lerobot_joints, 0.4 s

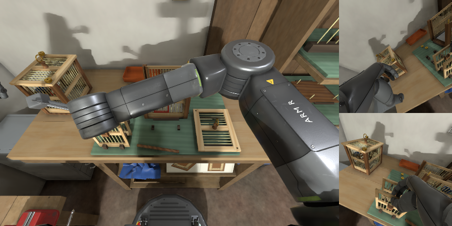R joints 96 -10 -94 103 -130 82 -54, 345 233 1017, 1 40 -91, 100 0 1, 1, tips 16 41 123, 22 58 123, 4 57 122, -10 40 66, -21 39 60. L joints 105 103 -75 119 91 -80 16, 330 470 1122, 0 -1 -100, -100 0 0, 45, tips 15 -17 125, 24 -77 126, 6 -77 126, -10 -40 66, -21 -39 59. Torso joints 311. Base. Head 0 50. Camera 81 4 1396, 62 0 -78, 0 -100 0
{"right_j1.pos": 96.4, "right_j2.pos": -9.6, "right_j3.pos": -93.6, "right_j4.pos": 103.3, "right_j5.pos": -130.0, "right_j6.pos": 82.3, "right_j7.pos": -54.0, "right_grip.pos": 1, "right_thumb_x.pos": 16.0, "right_thumb_y.pos": 41.4, "right_thumb_z.pos": 123.1, "right_index_x.pos": 21.6, "right_index_y.pos": 57.6, "right_index_z.pos": 123.4, "right_middle_x.pos": 4.2, "right_middle_y.pos": 57.5, "right_middle_z.pos": 122.2, "right_ring_x.pos": -9.9, "right_ring_y.pos": 39.8, "right_ring_z.pos": 65.9, "right_little_x.pos": -21.1, "right_little_y.pos": 39.0, "right_little_z.pos": 59.6, "left_j1.pos": 105.4, "left_j2.pos": 103.4, "left_j3.pos": -75.4, "left_j4.pos": 118.9, "left_j5.pos": 90.7, "left_j6.pos": -80.3, "left_j7.pos": 16.3, "left_grip.pos": 47, "left_thumb_x.pos": 15.2, "left_thumb_y.pos": -16.6, "left_thumb_z.pos": 124.8, "left_index_x.pos": 23.8, "left_index_y.pos": -76.7, "left_index_z.pos": 125.6, "left_middle_x.pos": 6.0, "left_middle_y.pos": -76.9, "left_middle_z.pos": 126.0, "left_ring_x.pos": -9.8, "left_ring_y.pos": -40.1, "left_ring_z.pos": 66.2, "left_little_x.pos": -21.5, "left_little_y.pos": -39.0, "left_little_z.pos": 59.4, "t1.pos": 310.9, "forward.pos": 0.0, "left.pos": 0.0, "turn_left.pos": 0.0, "pan.pos": 0.1, "tilt.pos": 50.1}

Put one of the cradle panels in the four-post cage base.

{"right_j1.pos": 105.1, "right_j2.pos": -9.0, "right_j3.pos": -86.9, "right_j4.pos": 101.8, "right_j5.pos": -120.1, "right_j6.pos": 83.8, "right_j7.pos": -57.6, "right_grip.pos": 0, "right_thumb_x.pos": 17.2, "right_thumb_y.pos": 54.9, "right_thumb_z.pos": 117.9, "right_index_x.pos": 20.5, "right_index_y.pos": 51.1, "right_index_z.pos": 120.6, "right_middle_x.pos": 4.5, "right_middle_y.pos": 51.1, "right_middle_z.pos": 118.9, "right_ring_x.pos": -10.0, "right_ring_y.pos": 39.9, "right_ring_z.pos": 66.1, "right_little_x.pos": -21.5, "right_little_y.pos": 39.0, "right_little_z.pos": 59.6, "left_j1.pos": 105.3, "left_j2.pos": 103.4, "left_j3.pos": -75.4, "left_j4.pos": 119.0, "left_j5.pos": 90.7, "left_j6.pos": -80.1, "left_j7.pos": 16.3, "left_grip.pos": 47, "left_thumb_x.pos": 14.7, "left_thumb_y.pos": -16.2, "left_thumb_z.pos": 124.6, "left_index_x.pos": 23.8, "left_index_y.pos": -77.0, "left_index_z.pos": 125.6, "left_middle_x.pos": 6.2, "left_middle_y.pos": -77.5, "left_middle_z.pos": 126.0, "left_ring_x.pos": -9.8, "left_ring_y.pos": -40.2, "left_ring_z.pos": 66.6, "left_little_x.pos": -21.3, "left_little_y.pos": -39.0, "left_little_z.pos": 59.3, "t1.pos": 311.6, "forward.pos": 0.0, "left.pos": 0.0, "turn_left.pos": 0.0, "pan.pos": 0.1, "tilt.pos": 50.1}
